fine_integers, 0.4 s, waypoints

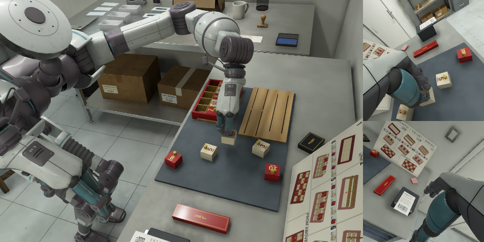R 591 -417 283, -1 0 -100, 100 0 -1, 119, tips 21 -14 152, 30 130 154, 6 130 155. L 775 57 107, -1 1 -100, -18 98 1, 0, tips 21 -45 153, 33 -65 155, 9 -66 154. Base. Camera 957 -644 765, -33 69 -65, 93 36 -9
59127,-41662,28308,-22167,-22148,100,11900,2131,-1358,15191,2993,12958,15361,575,13027,15451,77456,5730,10665,2834,-31232,-136,10,2150,-4518,15277,3338,-6527,15458,919,-6608,15377,0,0,0

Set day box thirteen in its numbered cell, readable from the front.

59031,-41610,28382,-22223,-22212,1,11900,2124,-1353,15192,2996,12954,15362,572,13023,15453,75653,10397,11862,9479,-29901,-51,0,2233,-5166,15096,3245,-6109,15274,893,-6322,15256,47,111,-3
